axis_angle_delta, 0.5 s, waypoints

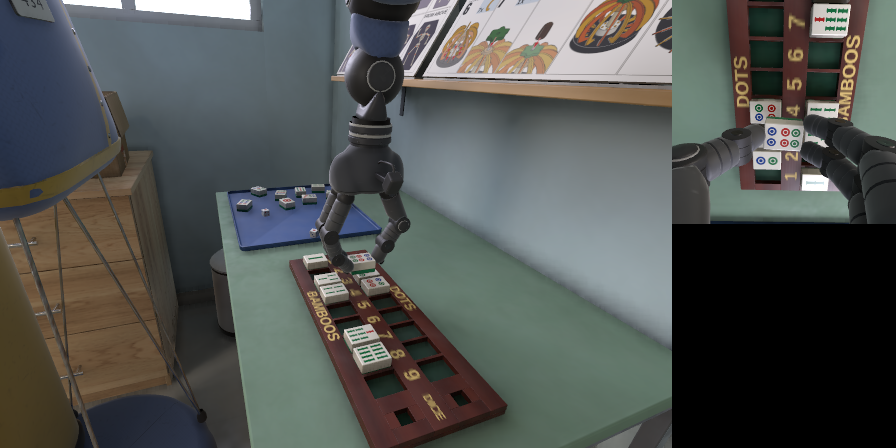R 580 -203 879, 0 1 -100, -100 -4 0, 36, tips 0 -30 176, 15 29 178, -15 28 178. Camera 406 -655 1141, 25 88 -40, 96 -26 3

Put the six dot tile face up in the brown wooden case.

position: 2.8 -7.8 -0.9; rotation: -0.14 -0.15 0.98 2.1; gripper: 2.1; thumb: 0.0 0.5 -0.1; index: 0.0 -0.5 -0.1; middle: 0.0 -0.5 -0.1
